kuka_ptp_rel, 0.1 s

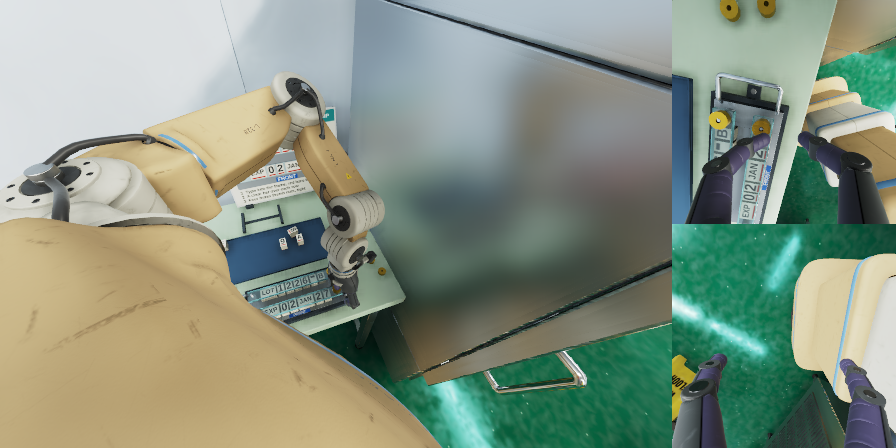R joints 9 21 -124 46 5 -23 30, -3 -303 597, 0 0 -100, 0 100 0, 126, tips 0 -74 146, 0 74 147. L joints 89 23 -125 123 -60 -20 -99, 255 208 938, 1 0 -100, -24 -97 0, 31, tips 0 24 145, 0 -24 146. Torso joints 655. Base. Head 43 50. Camera 69 57 1519, 46 43 -77, 68 -73 0

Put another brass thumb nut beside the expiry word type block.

R: PTP_REL {A1 0.07, A2 -0.02, A3 0.04, A4 0.27, A5 -0.13, A6 -0.32, A7 0.00}
L: PTP_REL {A1 -0.02, A2 0.39, A3 -0.09, A4 0.07, A5 0.17, A6 -0.11, A7 -0.39}
L: GRIP(31.0)
SET_base({forward -0.8, left -22.4, turn_left 1.56})
